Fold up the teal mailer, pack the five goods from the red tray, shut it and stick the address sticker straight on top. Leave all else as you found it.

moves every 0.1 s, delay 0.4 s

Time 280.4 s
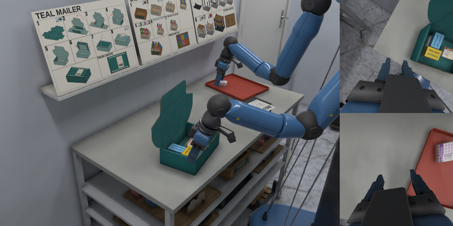C529 R569688679481598508540501592074e630652616 L519678485467594512535500594034e615644484

R512503550
R510502543501499500500
R508501533
R504500518
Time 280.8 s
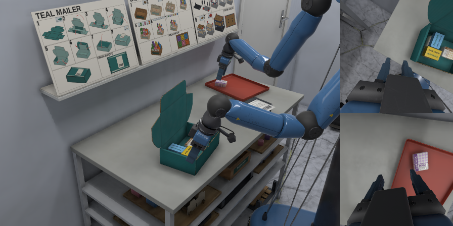C529 R575690703480598508538500592074e627646630 L519678485467594512535500594034e615644484

hold
hold
R500499499
hold
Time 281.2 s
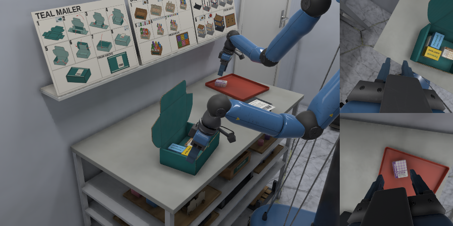C529 R580691721480598508537500593074e625638644 L519678485467594512535500594034e615644484

R500509500
R500525501499500499500
R501535500
R501536500
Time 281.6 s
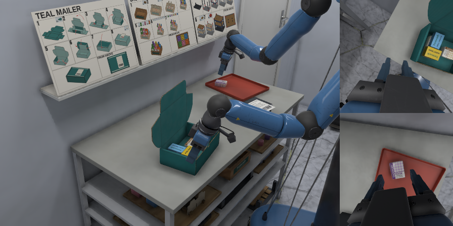C529 R580691723480598508538500593074e625637645 L519678485467594512535500594034e615644484

R501531500
R500521500
R500511500
hold
